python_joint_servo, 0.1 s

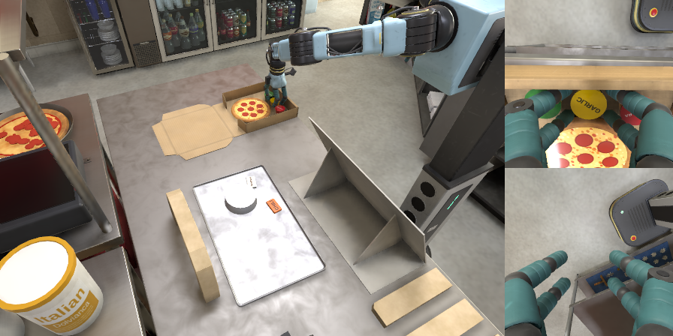R joints 79 64 -94 125 77 -81 -88, 382 -216 162, 0 0 -100, -87 50 0, 46, tips 19 -31 131, 19 31 131, -19 31 131, -19 -31 131. L joints 68 48 -97 67 85 -63 21, 520 352 25, 0 0 -100, -100 -1 0, 35, tips 19 26 131, 19 -26 131, -19 -26 131, -19 26 131. Torso joints 839. Base. Camera -441 944 811, 61 -31 -73, -45 -89 0
right.servo_j([1.376, 1.109, -1.649, 2.176, 1.348, -1.410, -1.535])
right.gripper.move(0.046)
right.move_thumb(0.019, -0.031, 0.131)
right.move_index(0.019, 0.031, 0.131)
right.move_middle(-0.019, 0.031, 0.131)
right.move_ring(-0.019, -0.031, 0.131)
left.servo_j([1.181, 0.845, -1.686, 1.175, 1.478, -1.095, 0.373])
left.gripper.move(0.035)
left.move_thumb(0.019, 0.026, 0.131)
left.move_index(0.019, -0.026, 0.131)
left.move_middle(-0.019, -0.026, 0.131)
left.move_ring(-0.019, 0.026, 0.131)
torso.move(0.839)
base.move(0.000, 0.000, 0.000)

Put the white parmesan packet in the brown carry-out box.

right.move_thumb(0.019, -0.032, 0.131)
right.move_index(0.019, 0.030, 0.131)
right.move_ring(-0.019, -0.030, 0.131)
left.servo_j([1.226, 0.895, -1.674, 1.254, 1.473, -1.149, 0.397])
left.gripper.move(0.036)
left.move_thumb(0.019, 0.026, 0.130)
left.move_middle(-0.019, -0.025, 0.131)
base.move(0.000, 0.000, -0.001)
